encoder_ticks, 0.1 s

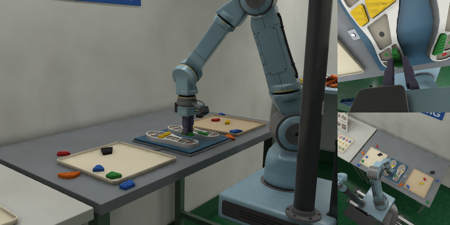R joints -37 12 -21 132 -4 43 1, 384 109 65, 0 1 -100, -3 -100 -1, 17. Torso joints 389. Base. Camera -365 1087 382, 63 -75 -20, -76 -65 0
1623,2182,1807,3547,2005,2542,2061,17,389,0,0,2048

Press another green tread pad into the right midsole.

1622,2184,1807,3550,2007,2535,2067,9,389,0,0,2048
